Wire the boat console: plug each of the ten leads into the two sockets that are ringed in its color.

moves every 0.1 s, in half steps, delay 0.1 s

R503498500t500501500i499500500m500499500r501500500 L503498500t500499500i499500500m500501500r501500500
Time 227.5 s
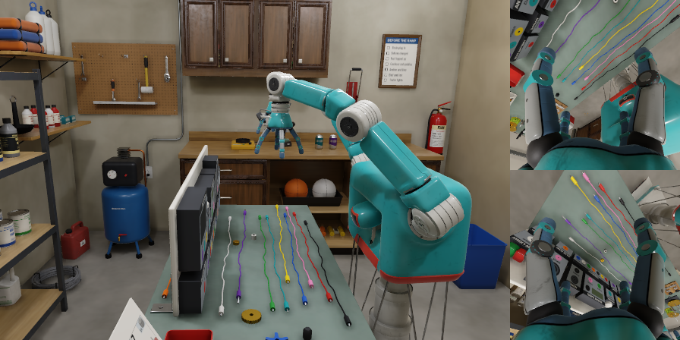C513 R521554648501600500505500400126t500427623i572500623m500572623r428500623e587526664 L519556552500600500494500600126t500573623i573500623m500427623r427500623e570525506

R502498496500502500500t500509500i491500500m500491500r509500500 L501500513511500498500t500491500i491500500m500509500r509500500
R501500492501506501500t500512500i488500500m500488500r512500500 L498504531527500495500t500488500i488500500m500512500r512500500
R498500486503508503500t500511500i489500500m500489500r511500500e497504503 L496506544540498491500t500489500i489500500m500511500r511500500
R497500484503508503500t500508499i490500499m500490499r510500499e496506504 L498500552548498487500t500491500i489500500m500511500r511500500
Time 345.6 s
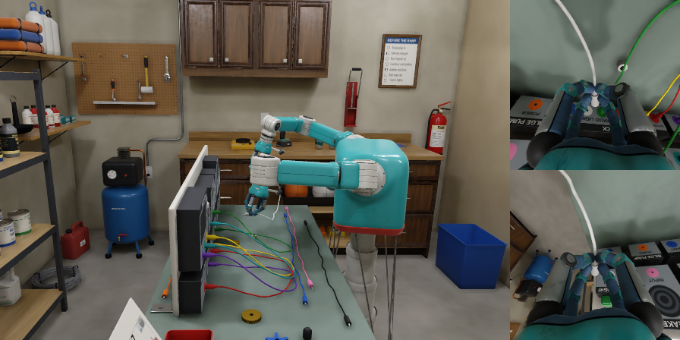C513 R501602685472596506423482439010t500491622i509500623m500514623r485500623e564558734 L497633611476597495582518446009t500508622i509500622m500485623r486500623e508571542

R422536494497482497500t500516490i477500483m500474483r526500483 L438524496499520501500
R434532497499488499500 L448530498501514501500
R452534500500492500500t500513492i480500486m500477486r523500486 L462532499501508501500
R469534501500496500500t500511494i484500490m500481489r520500489 L475530498499506501500
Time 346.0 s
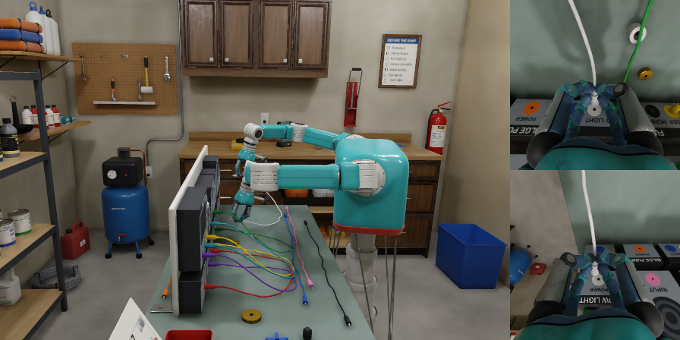C513 R483612683475597500433482428009t500492622i508500622m500514623r485500623e555565726 L483640610475597499573518434009t500508622i509500622m500485623r486500623e508575540

R482524500 L487522501
R492512499 L494512500
R499504499 L499504499501500501500
hold
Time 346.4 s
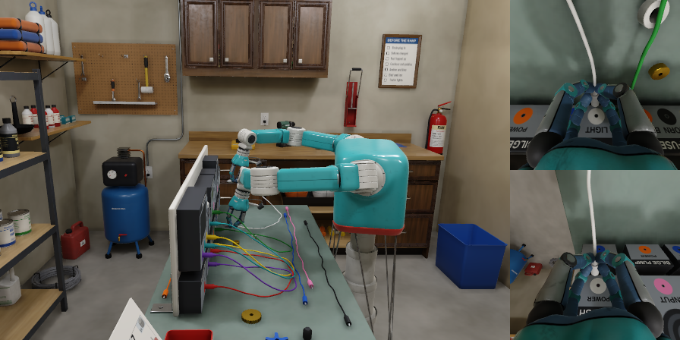C513 R478618683475597499434482427010t500491622i509500623m500514623r485500623e552569722 L479646610475597499571518432009t500508622i509500622m500485623r486500623e508578542

R503498500
hold
hold
hold
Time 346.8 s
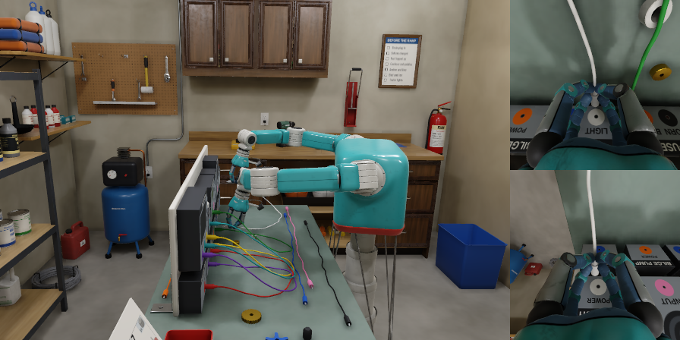C513 R478618683475597499434482427010t500491622i509500623m500514623r485500623e552569722 L479646610474597499571518432009t500508622i509500622m500485623r486500623e508578541

hold
R499494499 L497496500
R495492497 L493494498499502499500
R488492492 L489490497500502497500
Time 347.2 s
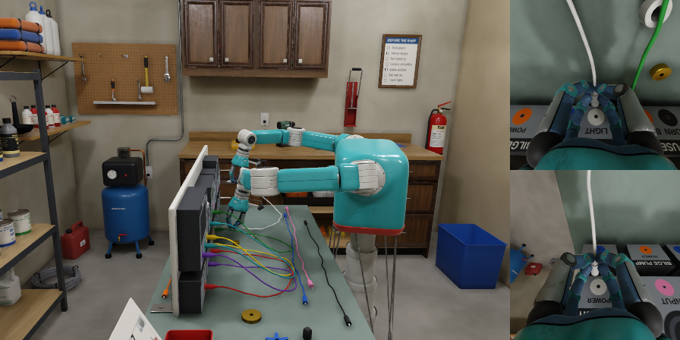C513 R478618683475597499434482427010t500491622i509500623m500514623r485500623e552569722 L478646610474597499571518432009t500508622i509500622m500485623r486500623e508578541

R485490492 L485488498500502497500
R482488492500502500500 L483490496500502497500
R483490493 L485492498499502499500
R486492496 L485494498t500490494i484500490m500519490r518500490
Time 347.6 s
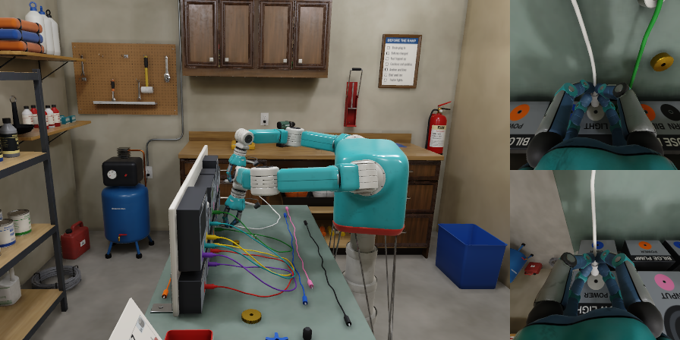C513 R474617681475597499433482428010t500491622i509500623m500514623r485500623e550568718 L475644609477597499570516431009t500508622i509500622m500485623r486500623e508578542

R487496498 L486494499
R486496499 L487494501
R486496499 L487494501
R486496499 L486494499
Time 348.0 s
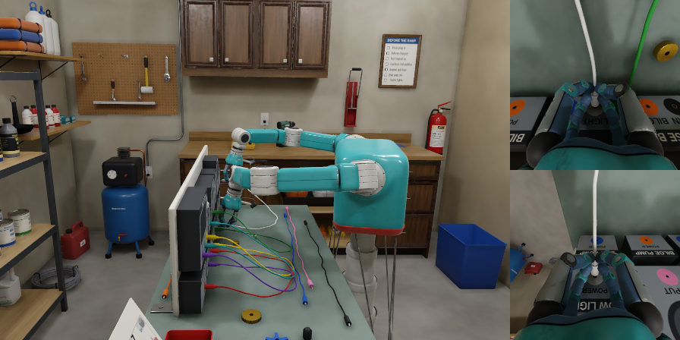C513 R470616681475597499433482428010t500491622i509500623m500514623r485500623e548568715 L471644609477597499570516430009t500508622i509500622m500485623r486500623e508578543

R483496499 L482492497t500488492i481500487m500522487r520500488
R480498499t500513492i481500487m500478487r522500487 L476494497t500486491i479500485m500524485r522500486
R479498497t500515491i479500485m500476485r524500485 L473496497t500484490i476500484m500526484r525500484
R479498497t500516490i476500483m500474483r527500483 L473494497m500526483
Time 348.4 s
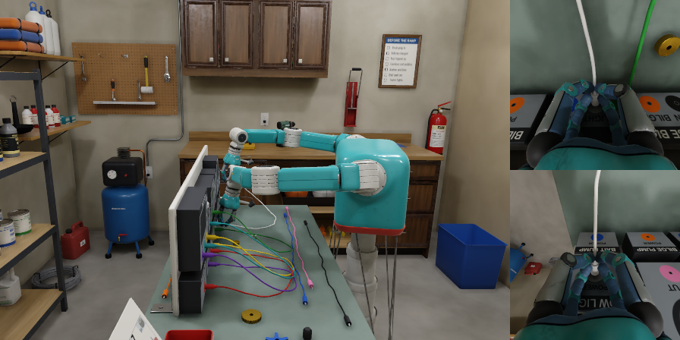C513 R468616681475597500433483428010t500491622i509500623m500514623r485500623e546569711 L470643609478598499570515430009t500508622i510500622m500486623r486500623e508578544

R482496497t500516489 L479496497
R480496499498500504500
hold
hold
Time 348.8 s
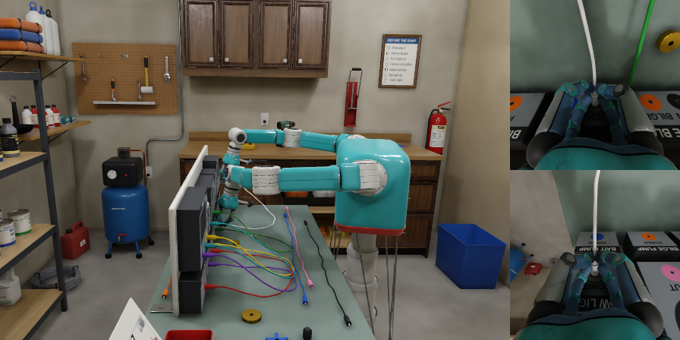C513 R467616681476597500433483428009t500491622i509500623m500514623r485500624e545569710 L469643609478598499570515430009t500508622i510500622m500486623r486500623e508579544

R490496498 L489496499e500490497
R499496499 L497496500e501488492
R501496499 L501496499
R504496499 L506496500
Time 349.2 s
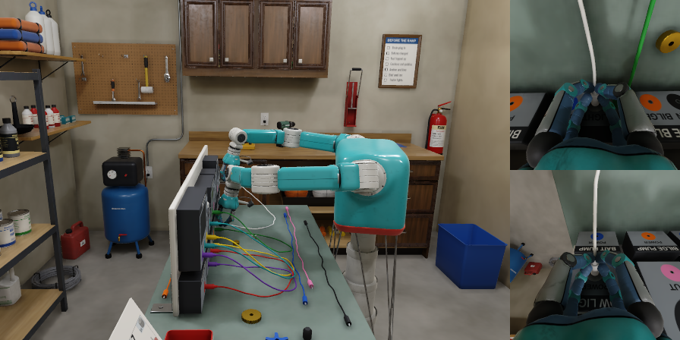C513 R467616681475597499433482428009t500491622i509500623m500514623r485500624e546569712 L469643609478597499570515430009t500508622i509500622m500486623r486500623e508577544

R506496500 L506496500
R504496499 Lt500487492i480500487m500523486r521500487
R504496499t500511493i484500489m500481489r520500488 Lt500490494i484500490m500519489r518500490
hold
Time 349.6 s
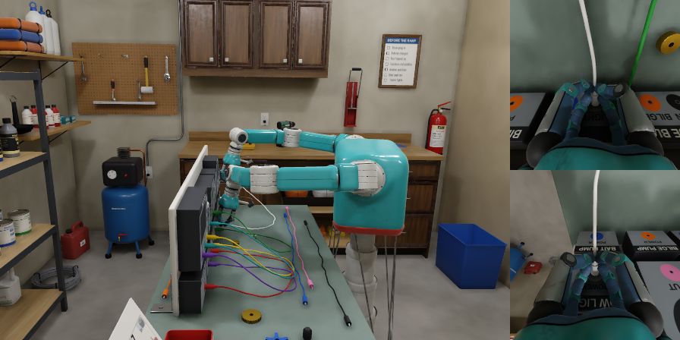C513 R468616681474597499433482428009t500492622i508500622m500514623r485500624e546569713 L469643609477597499570516430009t500508622i509500622m500485623r486500623e508577544

R503496500 Lt500487492i480500487m500523486r522500487
R497496500 Lt500486491i478500485m500525484r524500485
R490496498 Lt500485490i477500484m500526483r525500484
R485496498t500512493i482500488m500480488r521500487
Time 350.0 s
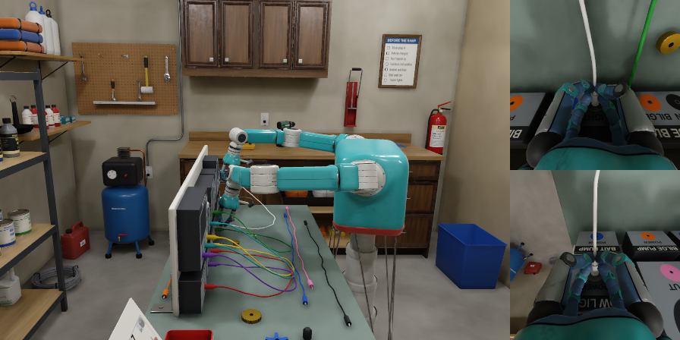C513 R468616681475597499433482428010t500491622i509500622m500514623r485500624e546569712 L469643609477597499570516430009t500508622i509500622m500485623r486500623e508577543

R480496499t500514491i480500486m500477486r523500485
Rt500516490i477500484m500475484r525500483 L503498500
Ri476500483m500474483r526500483
R490494498
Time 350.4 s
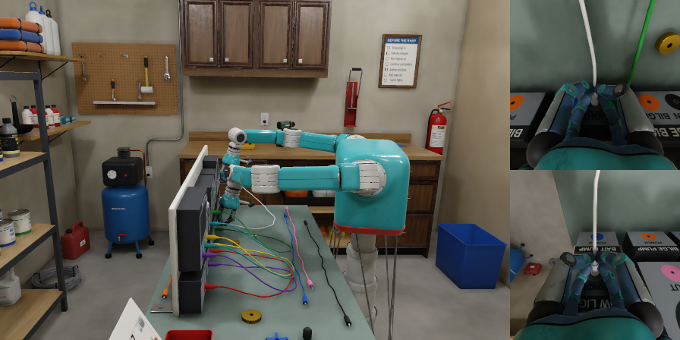C513 R467616681476597499433483428010t500491622i509500622m500514623r486500623e545569710 L470643609476597499570516430008t500507621i508500622m500485623r486500623e508577543

R499494499
R500494497
hold
hold
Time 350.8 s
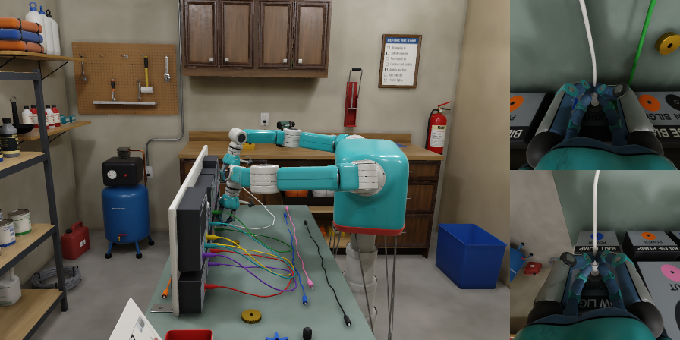C513 R467616681475597499433482428010t500491622i509500622m500514623r486500624e546569712 L470643609477597499570516430008t500507621i508500622m500485623r486500623e508577543

R501496499i477500484 Lt500486491r524500484
Rt500509493i485500489m500481488r519500488 Lt500493494i486500490m500519488r517500489
R501496499t500497499i501500497m500496496r504500496 Lt500505500i501500498m500505496r503500497
Rt500488501i512500501m500506500r494500500 Lt500514501i512500501m500494499r493500500
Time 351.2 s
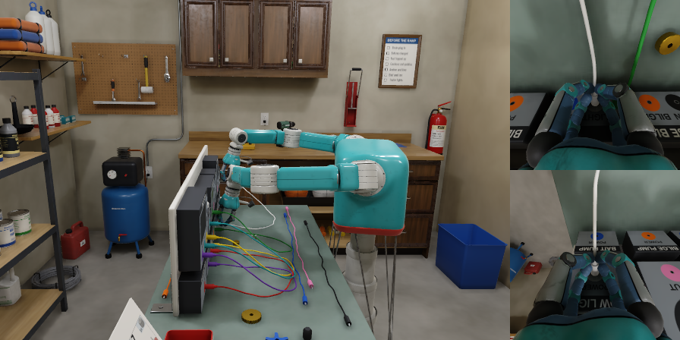C513 R467616681475597499433482428010t500491622i509500622m500514623r485500623e546569712 L470643609477597499570516430009t500507621i509500622m500485623r486500623e508577543

Rt500486502i514500501m500508500r492500500 Lt500515502i514500501m500492500r491500500
Rt500486502i515500502m500509501r491500501 Lt500515502i515500502m500491501r491500501
R503492500t500495501i507500501m500506501 L503492497t500506501i508500501m500495501r494500501
R506490500m500502500r498500500 L504488499t500501501i502500501r498500501
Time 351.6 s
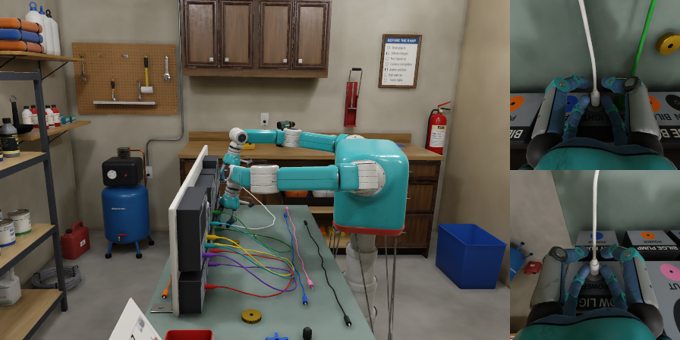C513 R467616681474597499433482428031t500477623i522500623m500522623r478500623e546569712 L470643609477597499570516430032t500523623i522500623m500478623r478500623e508577543

R511482501i499500500e502486506 L510478499t500498500i499500500
R517476501500502500500r501500500e508482512 L521468500500498500500m500501500r501500500
R533472501500508500500 L541458501500494500500
R551476500500516500500 L561452499500490500500
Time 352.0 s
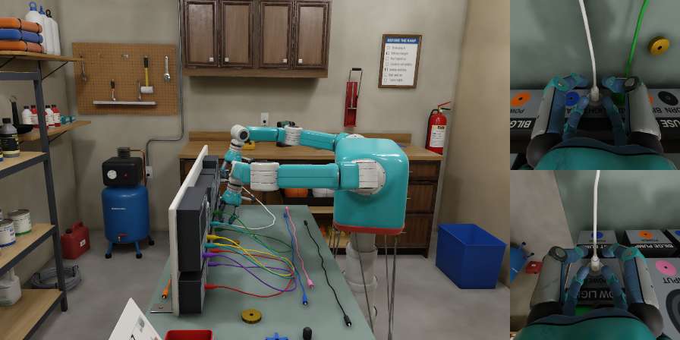C513 R470612681474597499432482429032t500477624i523500623m500522623r477500623e547566714 L473638609477597499571516431032t500523623i523500623m500477623r477500623e508574542

R569478500500526500500 L574448487500484500500
R585484499499536499500 L580452469501476499500
R582496496499542499500 L567462443501470499500
R575508495499546499500e527490530 L553474418501464499500
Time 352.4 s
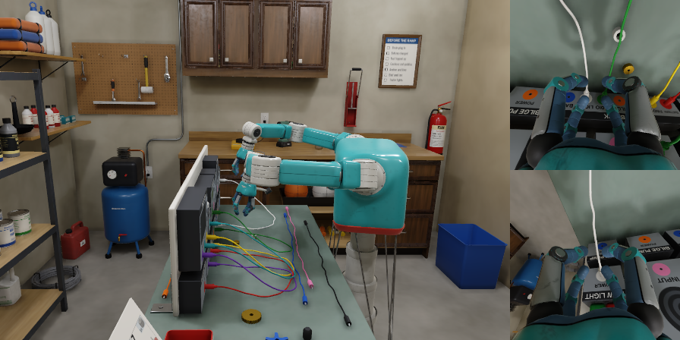C513 R486609681475597505418482446032t500477624i522500623m500522623r477500623e553564724 L489628604477597496580516442031t500522623i523500623m500478623r477500623e509568537

R566518490499548499500 L539484399500460497500e518482415
R560520487497550500500 L531488384500458497500e528476405
R557522486497552500500 L527486383500456500500
R559528491499552499500 L528488381499456499500
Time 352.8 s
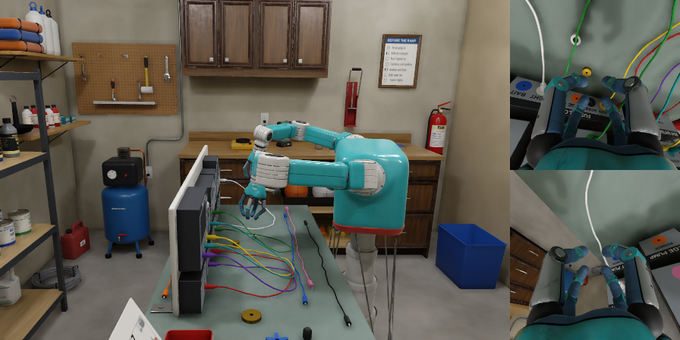C513 R500613679479597512404482479032t500477624i522500623m500522623r477500623e558562728 L497625581480598490594516469031t500522623i523500623m500478623r477500623e513564518

R554524489499552499500 L527486383501456499500
R556526488499552499500 L530492383501458499500
R557526486497552500500 L528496381499458499500
R557526489497552500500 L527500383499456499500
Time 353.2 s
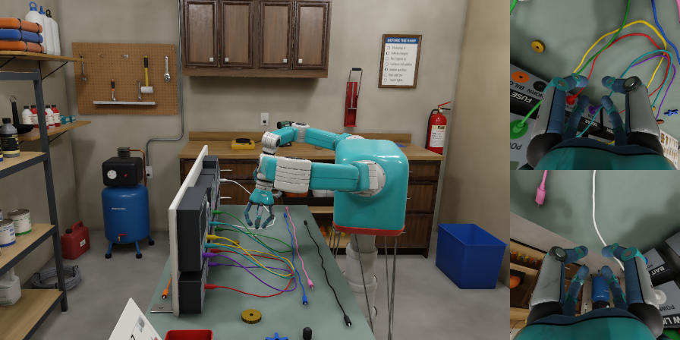C513 R513620677486597518403483518032t500477624i522500623m500522623r477500623e558565729 L504623555485598485599516502031t500522623i523500623m500478623r477500623e525561496

R556526491499552499500 L527508385501456499500
R556526488499552499500 L527516385501456499500
R556526488497552500500 L527522383499458499500
R556526491497550500500 L527524385499458499500
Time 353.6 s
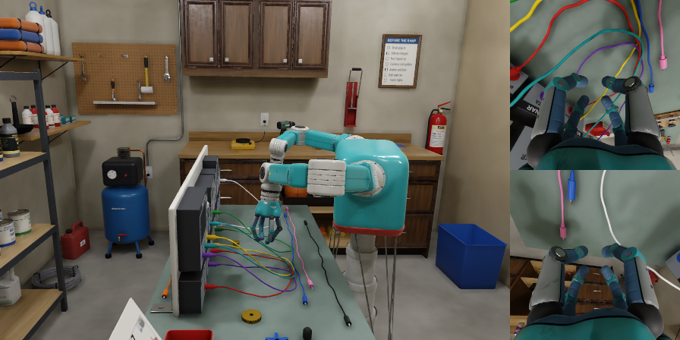C513 R525626675495598521417484554032t500477624i522500623m500522623r477500623e558568730 L510626529491598482593515535031t500522623i523500623m500478623r477500623e545558479

R551524492499546499500 L525522398500462500500
R543520491500540500500 L520518410500466500500
R530512495500528500500 L514512437500476500500
R519506497499516499500 L509506462500486500500
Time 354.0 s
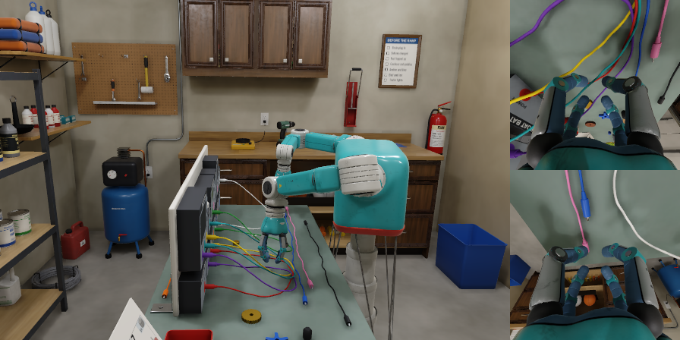C513 R536631673502598520439485578032t500477624i522500623m500522623r477500623e558572730 L515631508497598480580514559031t500522623i523500623m500478623r477500623e563554471

R509502498500508500500 L504502483
L502498496
R500498500500500500500
R501498501
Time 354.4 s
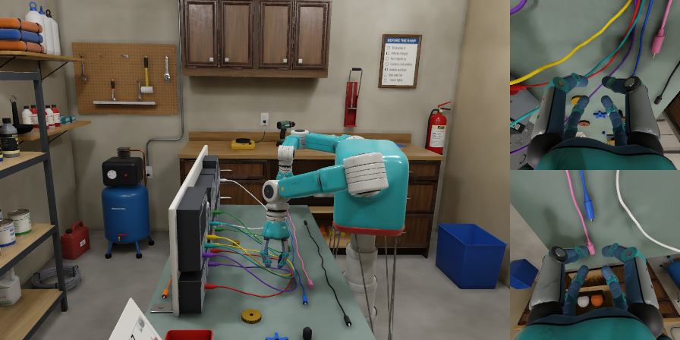C513 R538632673503598520443485581032t500477624i522500623m500522623r477500623e558573731 L516632505498598480577514562031t500522623i523500623m500478623r477500623e567553470

B500500501
B499500511
B497500528
R503496497 L506498498 B496500543
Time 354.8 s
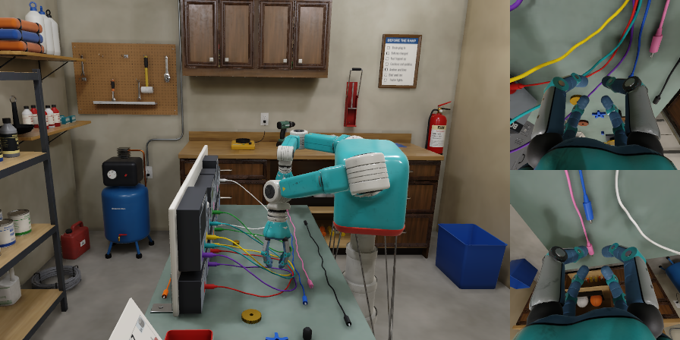C513 R536632672503598520441486580032t500477624i522500623m500522623r477500623e558573730 L518632503498598480576514563031t500522623i523500623m500478623r477500623e568553470

R503496497 B496502547
B496503541
B498504526
hold
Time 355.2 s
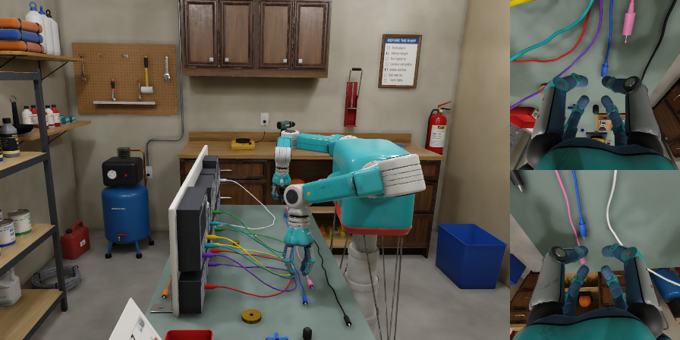C513 R532632663501598520432485572032t500477624i522500623m500522623r477500623e545573724 L533632493501598480568514572031t500522623i523500623m500478623r477500623e587553466

R501498501 L499496501
hold
hold
hold
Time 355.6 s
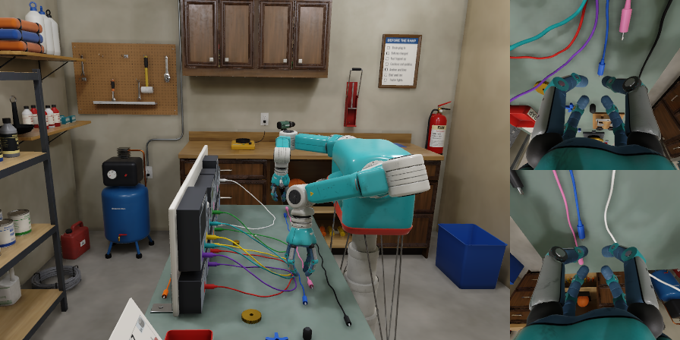C513 R531632662500598520432485571032t500477624i522500623m500522623r477500623e543573723 L534632493501598480568514572031t500522623i523500623m500478623r477500623e590553466

B500500500
R506502500 L503502497
R508506501 L506506492
R517514501 L511514485
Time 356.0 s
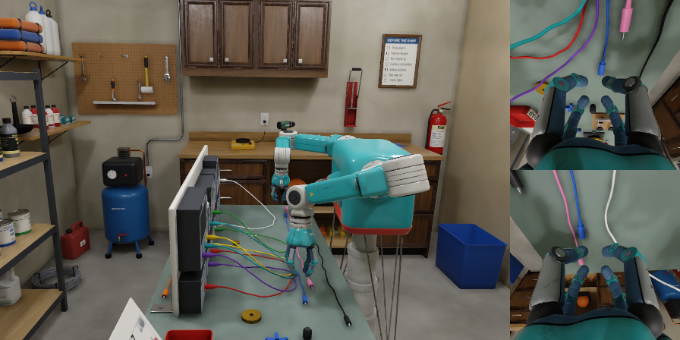C513 R531633663501598520432486571032t500477624i522500623m500522623r477500623e543574723 L534632493501598480568514572031t500522623i523500623m500478623r477500623e590553466

R524520503 L515520481
R527522503 L515524478
R525522502500502500500 L514522480
R518516503 L511516485
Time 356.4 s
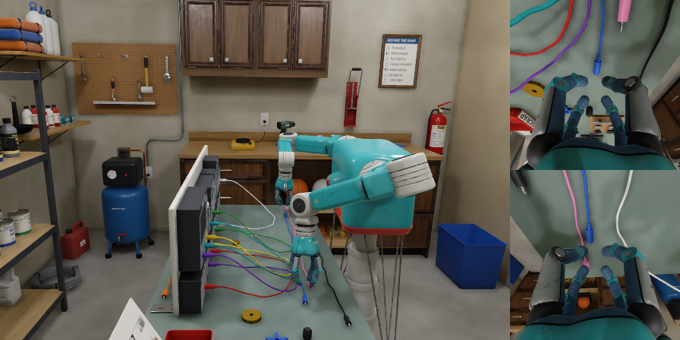C513 R536637663501598520432486572032t500477624i522500623m500522623r477500623e544576724 L537637488501598480568514572031t500522623i523500623m500478623r477500623e592553466

R511508501 L508508491
R506502500 L503502495
L501500499
R501498501
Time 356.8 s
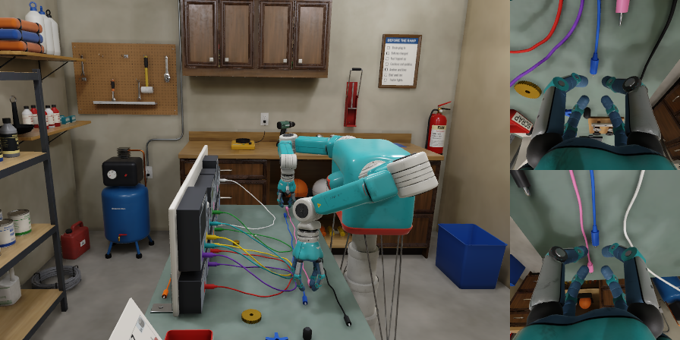C513 R538639663501598520432486572032t500477624i522500623m500522623r477500623e544578724 L538639486501598480568514572031t500522623i523500623m500478623r477500623e593552466

hold
hold
hold
R501504492500498500500 L501502504500502500500
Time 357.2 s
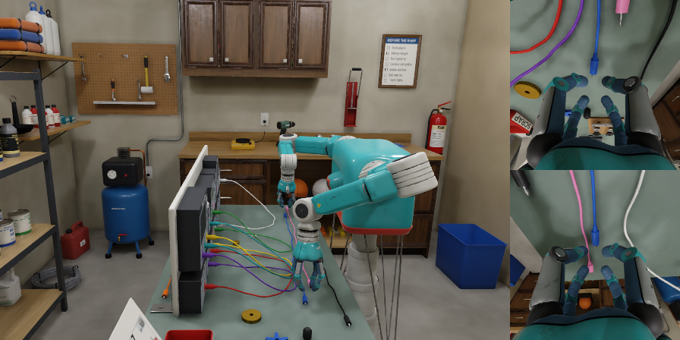C513 R538639664501598520432486572032t500477624i522500623m500522623r477500623e544578724 L538639487501598480568514572031t500522623i523500623m500478623r477500623e593552466

R500514484 L501510513501506499500
R497528479500496500500 L501520523503512500500
R496538474500494500500 L501528528501514501500
R498540480 L503534524500512500500
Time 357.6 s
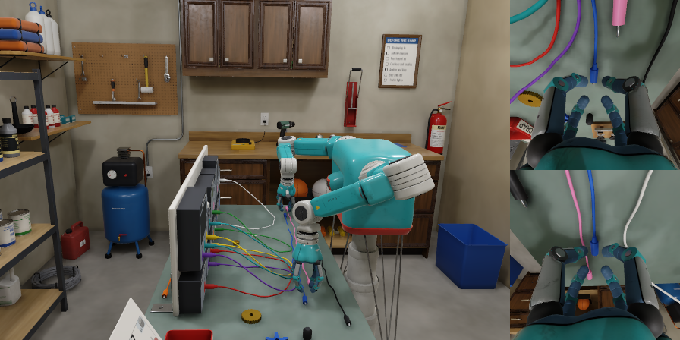C513 R538644660501598520430486570032t500477624i522500623m500522623r477500623e542581721 L538643490500598481572514568031t500522623i523500623m500478623r477500623e591554466

R499534487 L502534517
R502524493 L501528510500502500500
R503512497 L501522504
R504504502 L501514501
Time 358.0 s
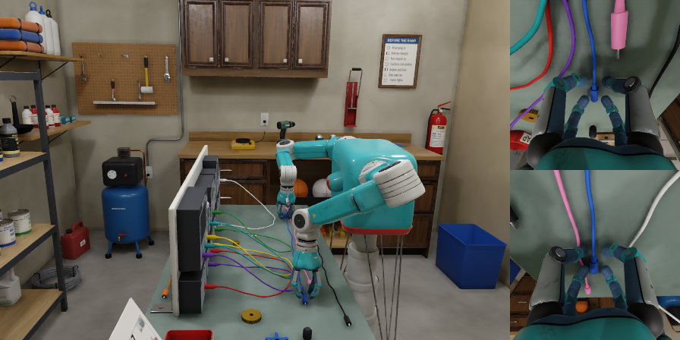C513 R538651657500598520430486570031t500478623i522500623m500522623r477500623e541587718 L538650493499598481575513565031t500522623i523500623m500478623r477500623e586558465

R504502502
R504502502500500500500 L499502499
hold
hold
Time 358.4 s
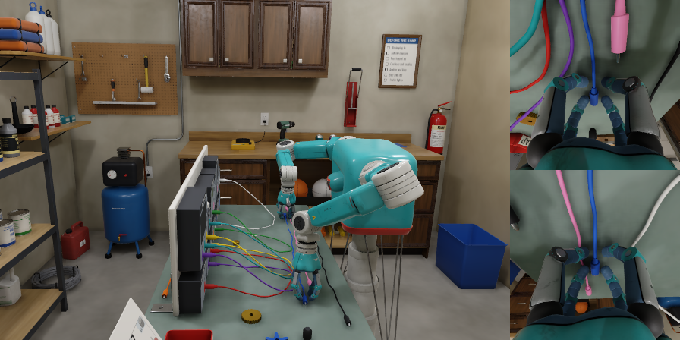C513 R538651657500598520430486570030t500479623i522500623m500522623r477500623e541587718 L538651494499598481575513565030t500522623i522500623m500478623r477500623e585558465

Lt500501501
Rt500497501
hold
Lt500502501i501500501
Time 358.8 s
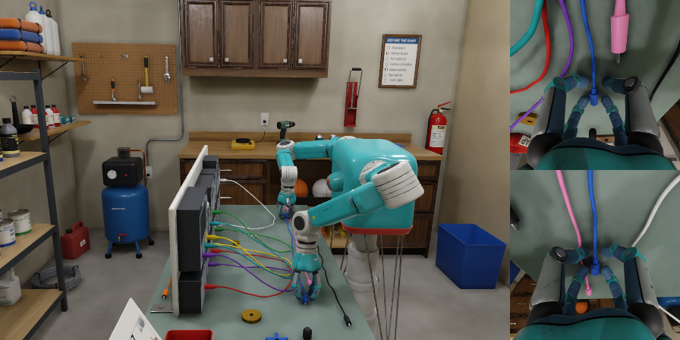C513 R538651657500598519430486570030t500479623i522500623m500522623r477500623e541587718 L538651494499598481575513565030t500521623i522500623m500478623r477500623e585559465

hold
Rt500502501i496500500m500497500r505500500 Lt500497501i497500501m500504500r504500500
Rt500503501m500496500 L499502499499502501500t500496500i495500500m500505500r505500500
R501500501t500504500i495500500r506500499 L500500500t500496500r505500500
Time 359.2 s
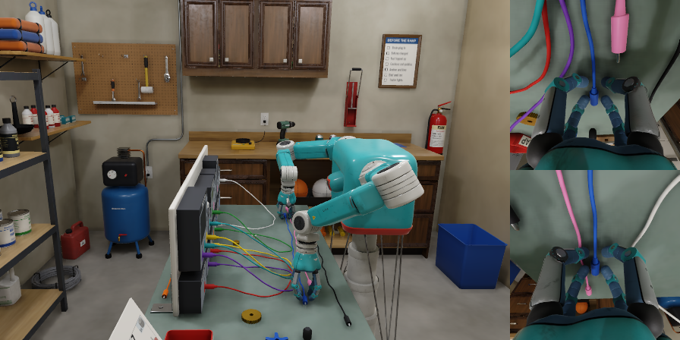C513 R538651657500598519430486570028t500480623i521500623m500522623r479500623e541587718 L538651494499598481575513565028t500520623i521500623m500479623r479500623e585558465

Rt500505500i495500500m500496500r506500500 Lt500495500i494500500m500505500r506500500
Rt500505500i495500500m500496500r505500500 L501498499500502500500t500496500i495500500m500505500r506500500
R501498501500498500500i495500500m500496500r505500500 L501500499t500496500i495500500m500505500r506500500
R501500501t500504500i495500500m500495500r501500500 Lt500495500i495500500m500501500r501500500
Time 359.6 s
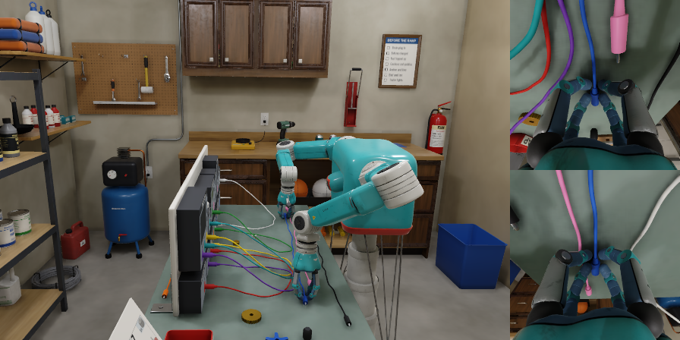C513 R538652657500598520429486569018t500486623i515500623m500517623r485500624e541587718 L538651494499598481576514563017t500515623i515500623m500484624r484500624e585559465

Rt500504500i495500500m500501500 Li495500500m500500499r500500499
Rt500504500i495500500m500501500 Lt500496500i495500500
Rt500504501i495500500 Lt500495500
Rt500503498i494500497m500492497r508500497 L501502499t500494497i490500495m500511496r512500495
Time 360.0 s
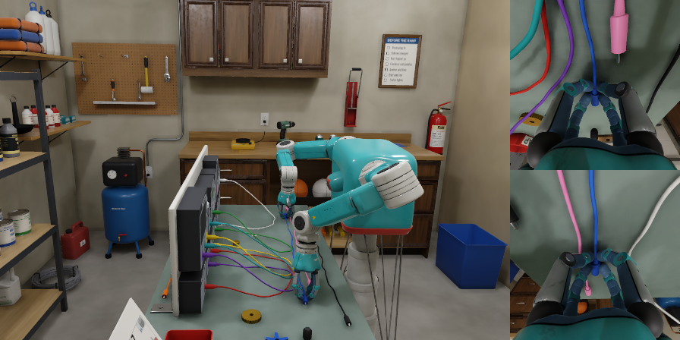C513 R538652657500598519429486569015t500489623i512500624m500518623r485500624e541587718 L538651494498598481576514563014t500511623i511500624m500483623r483500624e585559465

Rt500507495i488500493m500486494r514500493 Lt500488492i481500488m500521490r522500489
Rt500509495i486500492m500484494r516500493 L501500499t500482488i474500481m500528484r529500483
R500496497t500509495i485500492m500484493r515500493 L501494501t500483489m500527483
R499490496t500510495i484500491m500483492r517500492 L500486503
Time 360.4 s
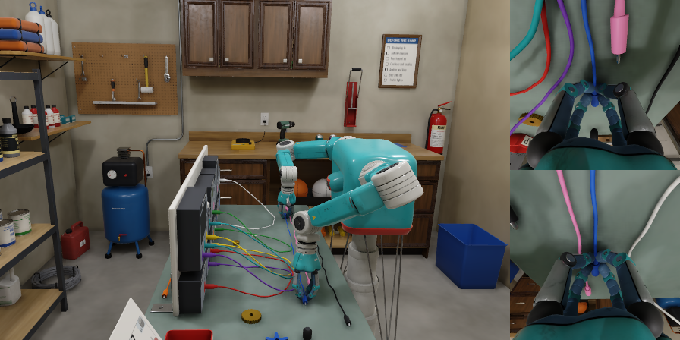C513 R538652657500598520429486569011t500491623i511500623m500516623r486500623e541587718 L538651494499598481576514563009t500508622i509500623m500485623r486500623e585559465

R498478491t500510494i483500490m500482490r518500490 L499470508
R501464489499498501500t500511494i482500490m500481490r519500490 L502452511501504501500t500490494i482500489m500520489r520500488
R508450488498492504500t500512493i481500489m500480489r520500488 L511432509501510501500
R518440487497488505500m500479489 L519414507501512499500
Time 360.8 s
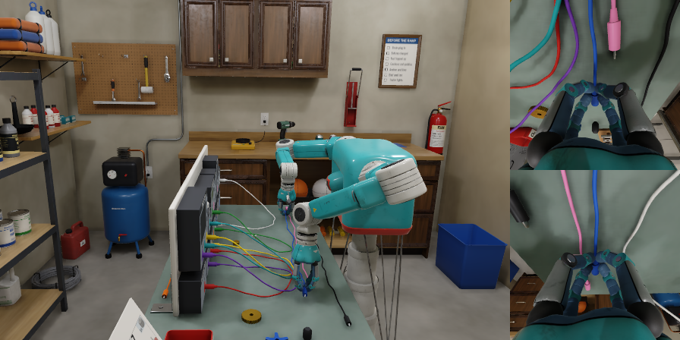C513 R538646655499598519428486568011t500491623i510500623m500515624r486500624e540585717 L538644496498598481577514562009t500508622i509500623m500485623r486500624e587556466

R528428489494482505500 L525400510506516495500i482500489
R533420495493476507500 L525394516509520492500
R527414500493472507500e508438515 L517388528509522492500t500488493i480500487m500522487r523500487
R514412506493472504500 L509386537507522493500t500486491i478500485m500524485r525500484
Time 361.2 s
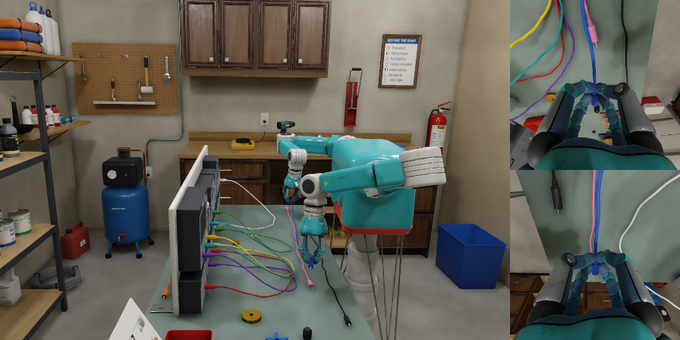C513 R544630654491599514419485557010t500492622i510500623m500515624r486500624e540576717 L543622499499599486585508551009t500508622i509500623m500485623r486500624e599548467

R499410514491472502500 L502386544504520496500t500484490i476500483m500527483r527500482
R489408521491472505500 L498388549501520501500
R484408525491472508500 L494402559499522508500
R484408525490472509500 L489422569498522510500
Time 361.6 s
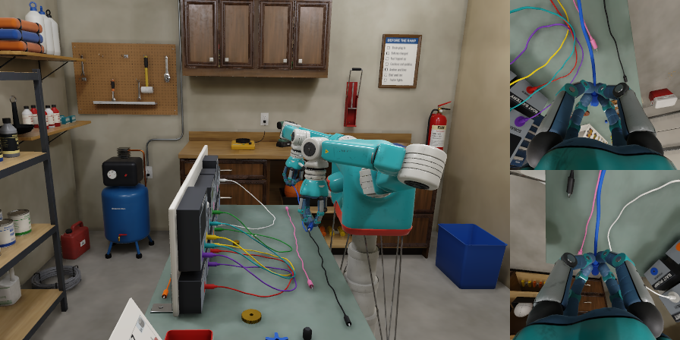C513 R542611657485599505409485539010t500492622i510500623m500515624r486500624e546563725 L543597510497599489593507537009t500508622i509500623m500486623r486500624e599548468

R479410527488472513500 L486446587498520510500e400496511
R474418531486472518500 L484468602499520508500e381492525
R469430543486472518500 L485482615501522507500t500487492i479500486m500523486r524500485e367492543
R464446556489472515500 L484492621501522507500t500490494i482500489m500520489r520500488e365490561
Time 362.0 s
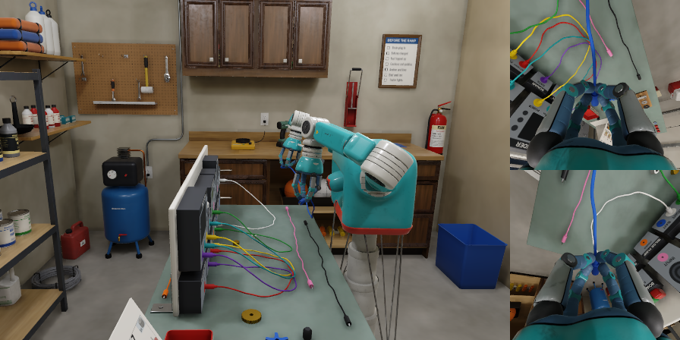C513 R537592663474596490405477520010t500492622i510500623m500515624r486500624e558555736 L539587530488599489597514521009t500508622i509500623m500486623r486500624e579547470

R458462567489472512500 L484492621501520507500e372484579
R452478575491472511500 L484492621501520507500
R450496574491472511500 L484492621502522506500
R451510565492470512500 L484492621504522504500
